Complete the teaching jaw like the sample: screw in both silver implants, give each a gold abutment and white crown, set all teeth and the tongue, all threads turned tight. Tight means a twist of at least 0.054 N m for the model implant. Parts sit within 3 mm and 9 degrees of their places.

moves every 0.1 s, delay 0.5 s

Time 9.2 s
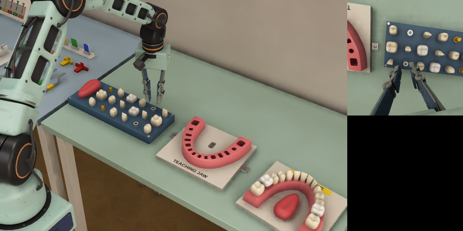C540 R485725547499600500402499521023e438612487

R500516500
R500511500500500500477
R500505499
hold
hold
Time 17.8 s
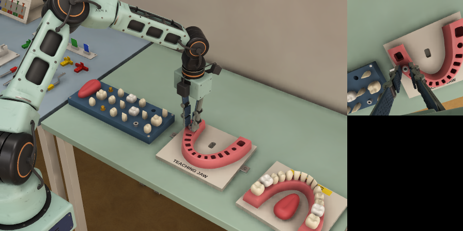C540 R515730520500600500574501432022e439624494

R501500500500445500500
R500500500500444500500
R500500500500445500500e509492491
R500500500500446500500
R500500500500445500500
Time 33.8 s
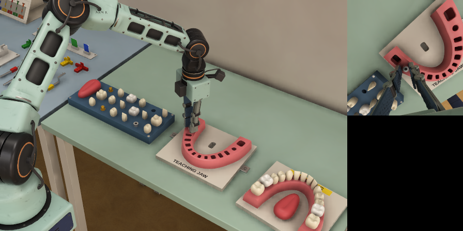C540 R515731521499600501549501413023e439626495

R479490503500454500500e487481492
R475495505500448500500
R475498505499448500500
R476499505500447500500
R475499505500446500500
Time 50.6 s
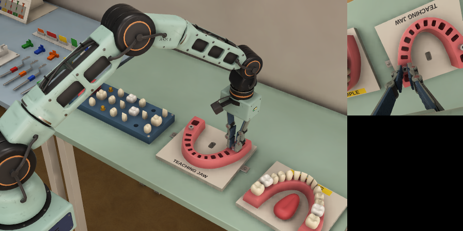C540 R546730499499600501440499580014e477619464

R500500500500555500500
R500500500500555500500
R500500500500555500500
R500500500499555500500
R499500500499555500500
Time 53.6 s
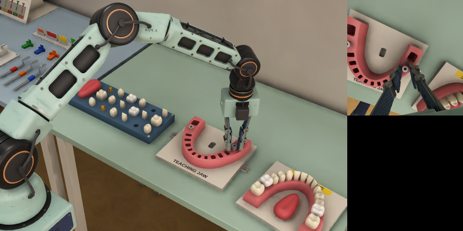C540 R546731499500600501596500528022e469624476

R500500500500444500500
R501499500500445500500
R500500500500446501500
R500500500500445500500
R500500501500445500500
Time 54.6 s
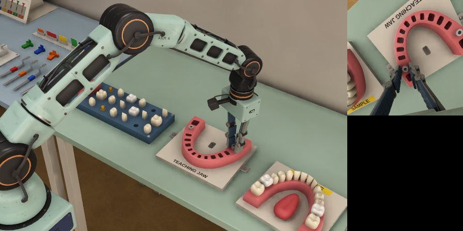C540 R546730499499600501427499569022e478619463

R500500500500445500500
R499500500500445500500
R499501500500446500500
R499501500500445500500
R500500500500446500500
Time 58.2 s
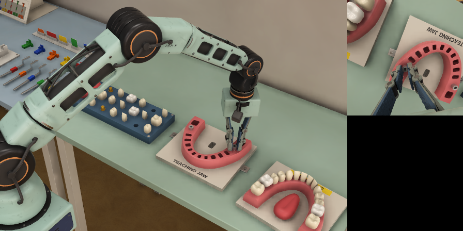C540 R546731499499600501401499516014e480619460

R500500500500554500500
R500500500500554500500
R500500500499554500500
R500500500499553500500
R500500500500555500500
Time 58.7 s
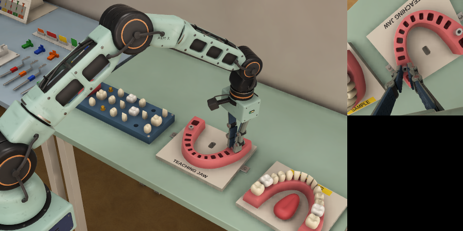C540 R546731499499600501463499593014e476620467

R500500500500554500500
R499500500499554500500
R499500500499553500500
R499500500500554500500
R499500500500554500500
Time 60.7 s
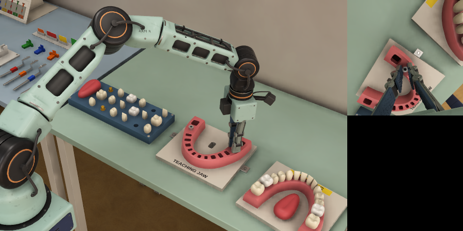C540 R546731499500600500525500403017e464632485

R491482504500494500496
R475482512500483500500
R458489520500473500500
R446495526499467500500e460475508
R443499527499464501500e459479507
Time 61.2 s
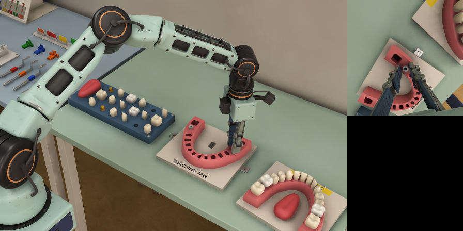C540 R545730499500600500526500404023e464631485

R444500527500463501500
R444500527500463501500
R443499527500464500500
R443500527500464500500
R442500528500463501500
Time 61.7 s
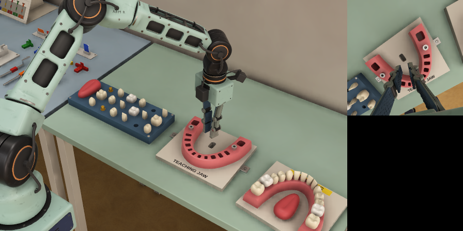C540 R522724510500600500570500429019e446618488

R443500528499464501500
R443500528500464500500
R443500527500464500500
R444499527500464501500
R444500527500464501500
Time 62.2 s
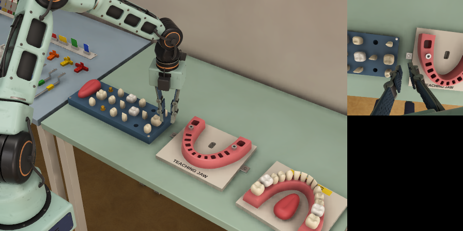C540 R491724525500600501600500491019e428607485

R447501525500466501500
R453503522500470500500
R468506516500480500500
R481509510500488501500
R493506504501495501500
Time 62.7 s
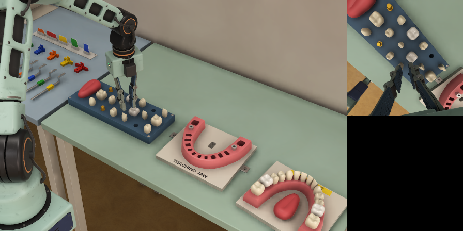C540 R459724540500600500582500558019e415604483

hold
hold
R500500500
R500501500
R500504500
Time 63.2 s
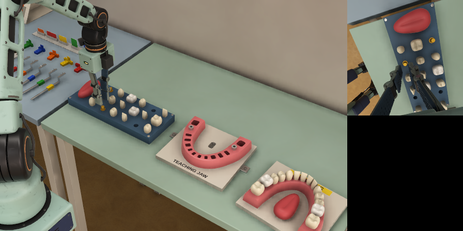C540 R444727548500600500557500582019e411605485

R500509500
R500513500
R500515500
R500513500
R500509500500500500481
hold
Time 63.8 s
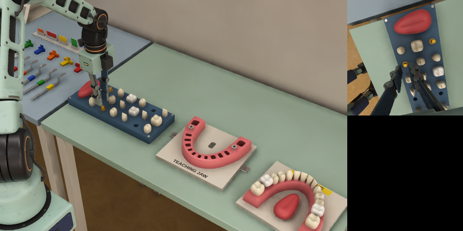C540 R443728547499600501557500582019e411606485

R500501500
hold
hold
hold
R500498500
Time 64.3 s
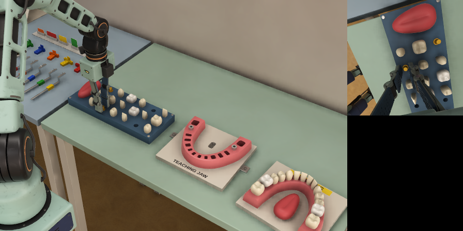C540 R443735547499600500557500582016e412609488

R500488500
R502476499
R513471495
R527473490
R542483484
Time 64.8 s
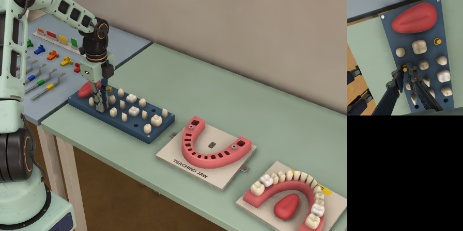C540 R443735547499600500557500582010e412609487

R553493480
R558499478e527501500
R558501477
R558501477
R558500478
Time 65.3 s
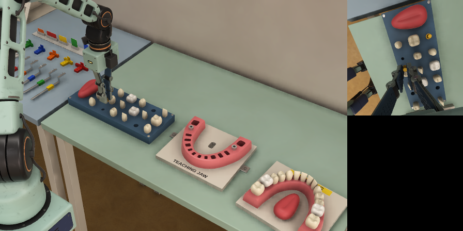C540 R451722544499600501557500582010e416602482

R558500478
R557500478
R553501479
R546503482
R533507488
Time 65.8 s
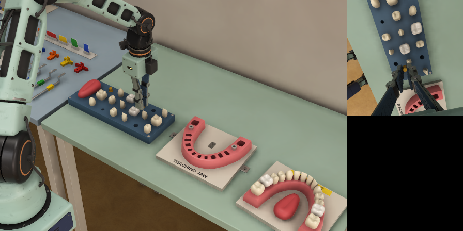C540 R483722532499600501557500582010e433604481

R519509493
R508506497
hold
hold
hold
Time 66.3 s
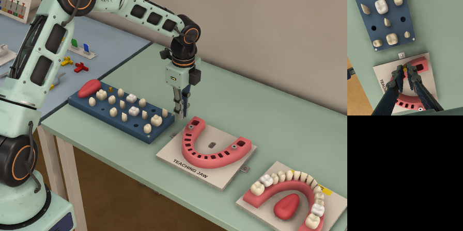C540 R512723521499600501557500582010e449609480

R500502500
R499504501
R499506501
R500506500
R500506500
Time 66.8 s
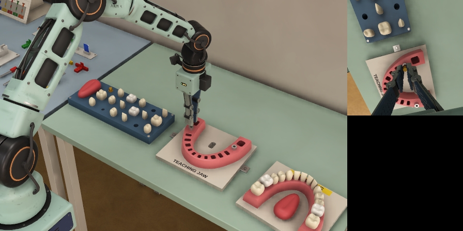C540 R515725520499600501557500582010e451611480

R500506500
R500504500
hold
hold
R500501500500500500510
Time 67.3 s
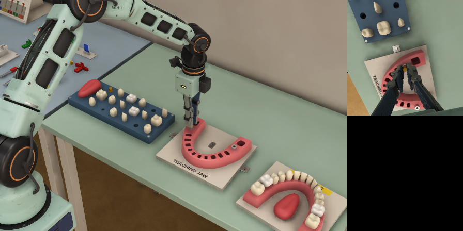C540 R515728520499600501557500582010e451612481

R500501500500500500507
hold
hold
R498494501
R496486503
R486483511
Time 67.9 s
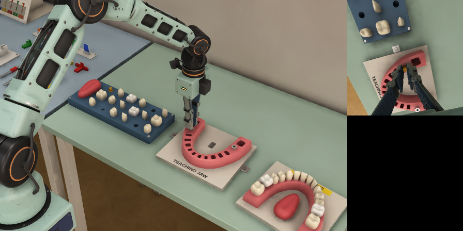C540 R515729520499600501557500582014e451612481

R471489523
R458495533
R452499538
R450501539
R450502539
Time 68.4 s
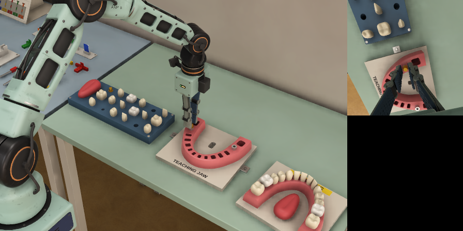C540 R513725521500600501557500582017e449610480

R449501540
R449501539e472511514
R449501540
R450501540
R452502538
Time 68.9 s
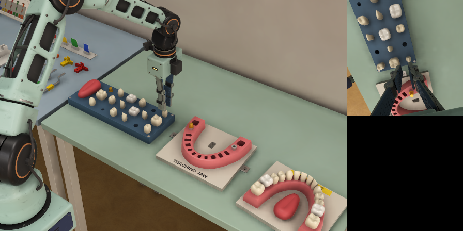C540 R489723540500600501557500582017e434610486

R455504535
R464506528
R478508518
R489507509
R496504503
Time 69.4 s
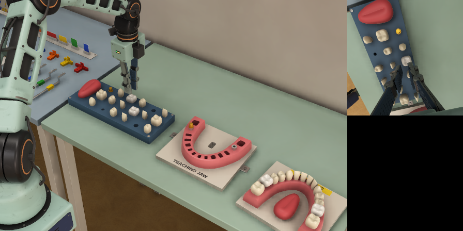C540 R461723562500600500557500582017e420618494

hold
hold
R501504500
R501509500
R500514500
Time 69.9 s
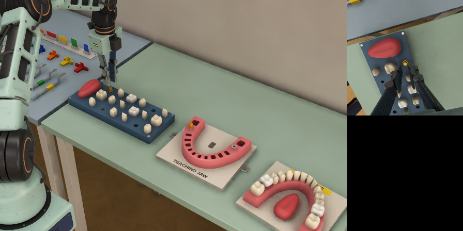C540 R447727573500600500557500582017e416624498

R500515500
R500512500
R500509500500500500482
hold
hold
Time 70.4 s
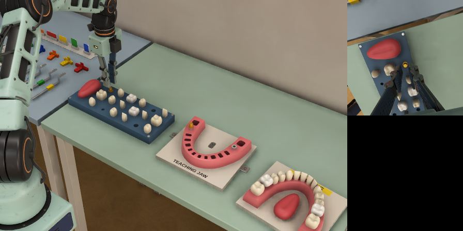C540 R447730573499600500557500582017e416626498

hold
hold
hold
R500498500
R500489500
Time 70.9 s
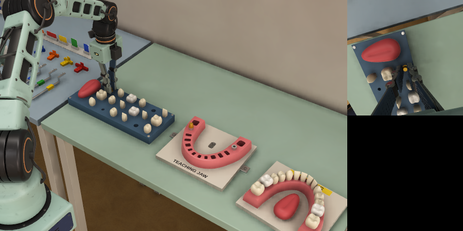C540 R447735573499600500557500582011e416628499

R502477499
R509469493
R518467486
R531477476
R542490468
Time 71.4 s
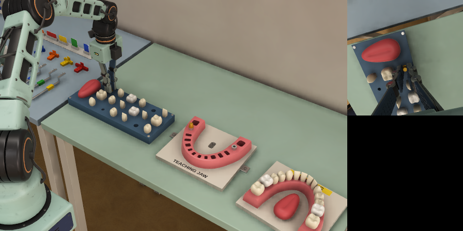C540 R447734573499600500557500582010e416627499

R548497464
R549499464
R548500464
R548501464e520494491
R549500463
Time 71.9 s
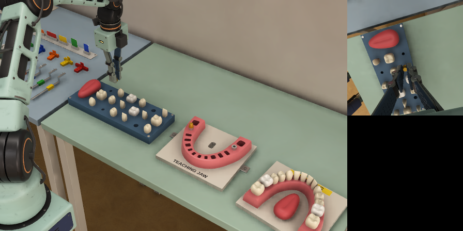C540 R457720565500600501557500582010e421615492

R548500464
R548500463
R547500464
R548499464
R548500464
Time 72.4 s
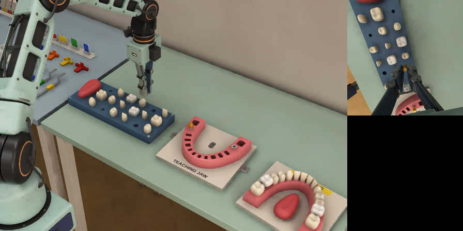C540 R484720545499600501557500582010e434610486

R548500464
R548500464
R548500464499500499500
R546501465
R542503468
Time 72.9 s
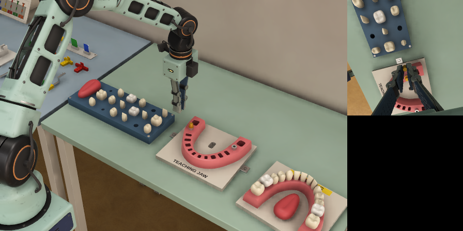C540 R511719525499600501557500582010e449609480

R536507472
R524511482
R511513493
R503509498
hold
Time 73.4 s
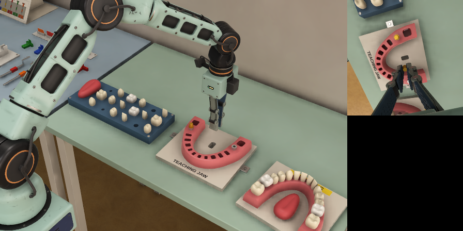C540 R537720505499600500557500582010e465615473

hold
hold
R499502501
R499504501
R500506501
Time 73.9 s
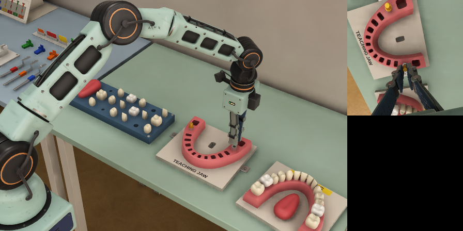C540 R546725499500600500557500582010e471619471

R500506500
R500506500501500500500
R500506500
R500504500
hold
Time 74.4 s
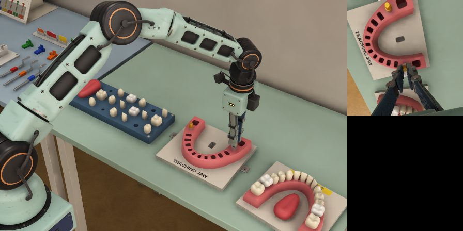C540 R546726499500600500557500582010e471620472

hold
R500501501500500500510
R500501501500500500507
R500500500
hold
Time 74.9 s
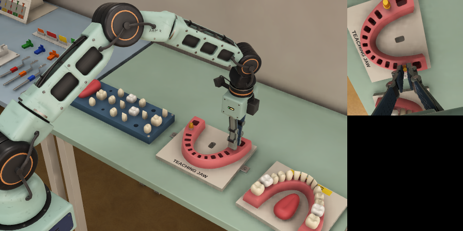C540 R546728499500600501557499582010e471620472

R499495500
R497488502
R488484507500499500520
R474488515
R461493523499499500500e472485512
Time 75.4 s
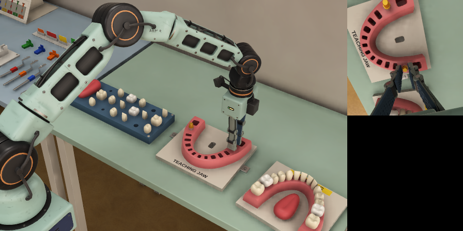C540 R546729499500600501557499582017e471620472

R453498527499498501500e468486514
R451500529500498500500
R450501529500498500500
R449501530500498501500
R449501530500498501500
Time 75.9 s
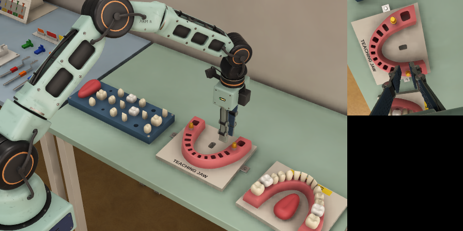C540 R535723505500600501556499583036e463614474

R450501529500498500500
R450501529500498500500
R450501530500498501500
R450501529500498501500
R452502528500498501500
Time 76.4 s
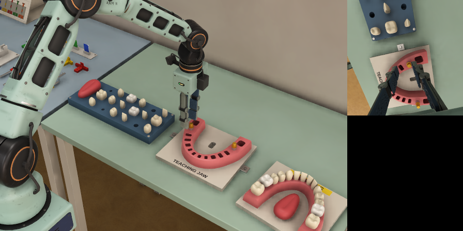C540 R507723521500600501553500585037e445607479

R457503525500498500500
R468505519500498500500
R479508512
R490508506
hold
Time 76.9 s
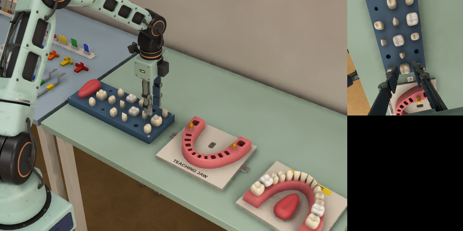C540 R480724537500600500549500587037e430605483

hold
hold
R500500500
R500501500
R500504500
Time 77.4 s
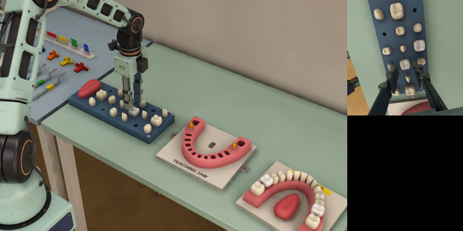C540 R469727543500600500548500588037e425607486

R499509500
R499514500
R500515500
R500513500
R500509500500500500462
hold
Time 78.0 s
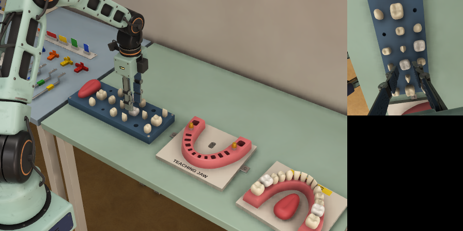C540 R469728543500600500548500588037e425608486

hold
hold
hold
hold
R500498500
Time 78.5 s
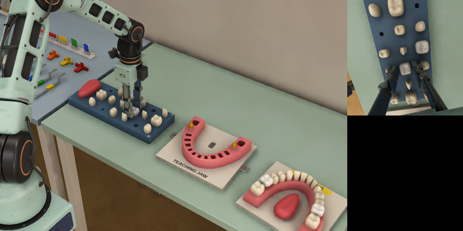C540 R469735543499600500548500588034e426611488

R500489500
R502478499500502500500
R510471495500509500500
R520471490500518501500
R531481484500528501500
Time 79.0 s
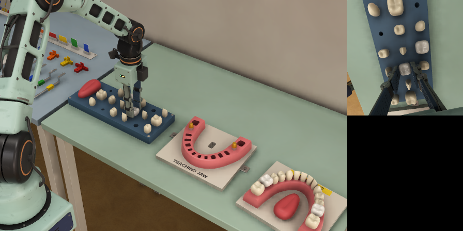C540 R469734543499600500548500588029e426611488

R540492480500536500500
R543498478499539500500
R543499477499539500500e512510506
R544500478500539499500
R543501479500539499500
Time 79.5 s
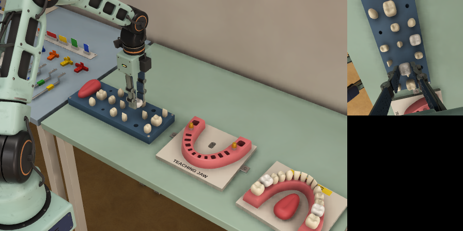C540 R475722540499600501564500576029e427605484

R542501479500538499500
R538502481500534499500
R527505486500525500500
R517507491500515500500
R508505496500507499500
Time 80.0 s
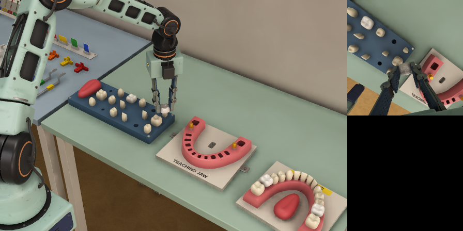C540 R499721528499600500599501512029e435611486

hold
hold
hold
R500502500
R501505501
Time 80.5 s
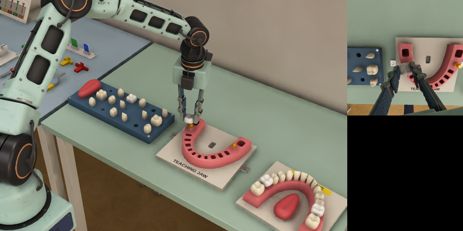C540 R515723520499600500594501465029e443616488

R501507501
R500508500
R500508500
R500507500
R500504500
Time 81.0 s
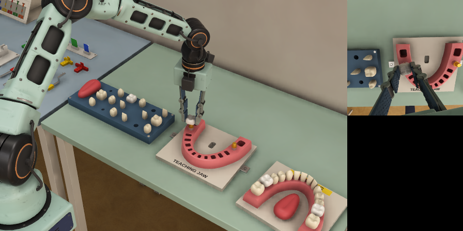C540 R515724520500600500594500465029e443616488

hold
hold
R500501500500500500510
R500501500500500500507
hold
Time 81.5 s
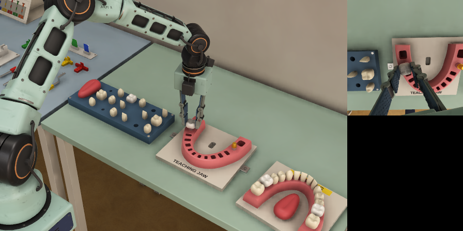C540 R515728520500600500594500465029e443618489

hold
R500494500
R499485501
R492481506500494500500
R480485516500484500500
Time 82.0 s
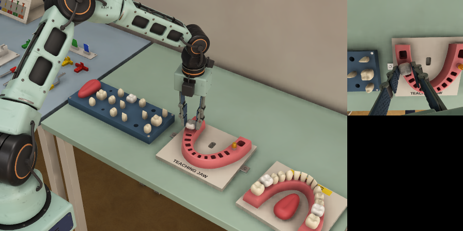C540 R515728520500600500594500465036e443618489

R468493526499475500500
R459499534499468500500
R454502538500465500500
R453503539500464501500
R453503538500463501500
